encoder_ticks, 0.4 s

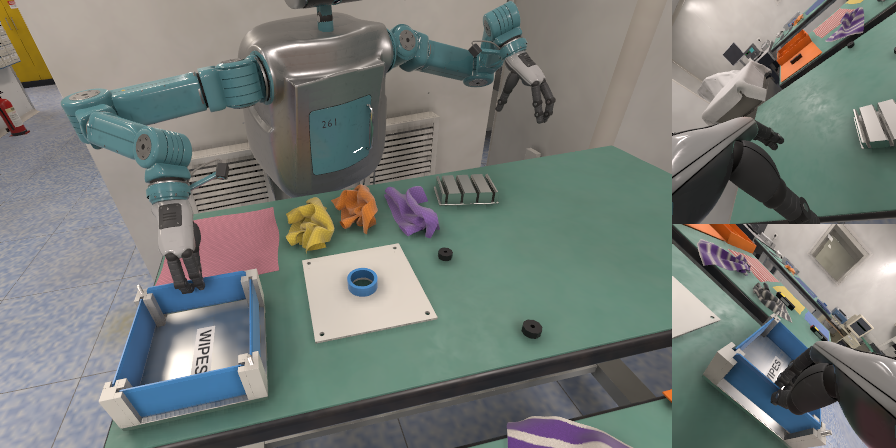R joints 109 103 -98 123 -124 61 -126, 446 -503 86, 5 -2 -100, 91 -41 5, 0, tips 15 41 124, 21 54 126, 4 55 125. L joints 39 65 1 135 65 -99 40, 452 342 159, 0 0 -100, -100 0 0, 96, tips 15 12 123, 21 -106 124, 4 -106 125. Torso joints 196. Base. Camera 975 -535 503, -70 42 -57, 56 83 -8
3284,3215,932,3451,637,2747,611,0,15,41,124,21,54,126,4,55,125,2492,2791,2057,3579,2784,922,2502,96,15,12,123,21,-106,124,4,-106,125,196,0,0,2048

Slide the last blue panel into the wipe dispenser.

3272,3213,920,3448,620,2729,625,0,19,73,107,20,32,115,5,44,119,2492,2791,2056,3578,2784,922,2502,96,15,12,123,21,-106,124,4,-106,125,196,0,0,2048
